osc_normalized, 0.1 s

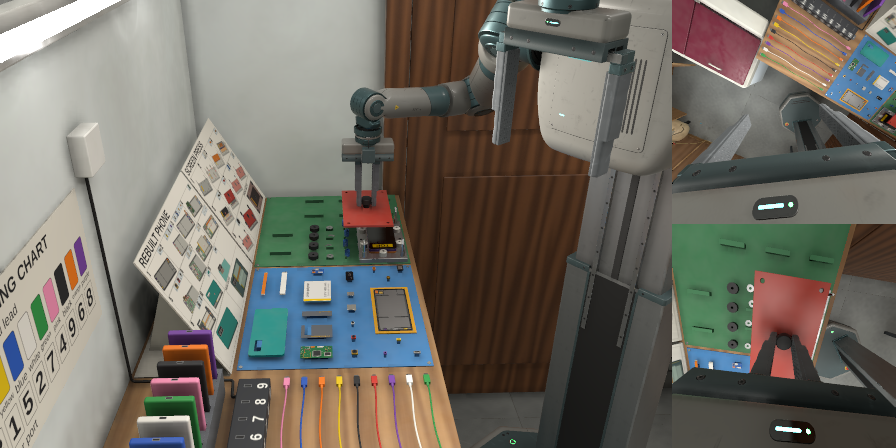R 165 -576 127, 1 -1 -100, -80 60 -1, 27. L 499 152 563, 0 0 -100, 0 -100 0, 128. Base. Camera 1152 577 843, -54 -70 -46, -79 62 -2

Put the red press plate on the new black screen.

[-0.032, 0.030, -0.057, 0.000, 0.000, 0.000, 1.00, -0.001, 0.003, 0.000, 0.000, 0.000, 0.000, -1.00, 0.000, 0.000, 0.000]
